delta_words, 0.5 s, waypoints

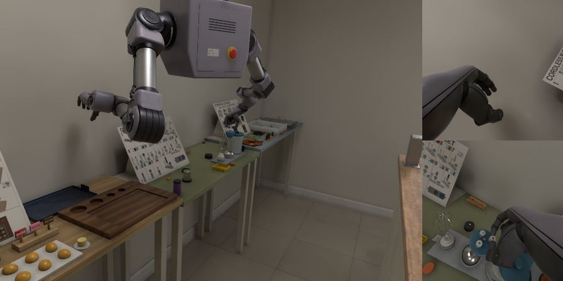R 147 422 1905, -4 98 -17, -87 5 49, 2, tips 15 33 108, 22 56 109, 5 44 67, -12 42 59, -28 39 54. L -478 248 1280, -43 74 52, 31 66 -69, 40, tips 15 -19 124, 23 -74 125, 5 -75 125, -13 -75 122, -34 -75 109. Base. Camera 1393, 1 26 97, 100 -6 0

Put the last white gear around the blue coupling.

R left 1 down 5 close 2t501503499i500497498m500500500r500500500l500500499 L close 1t500500500i500500500m500501500r500500500l500500500 B500500500
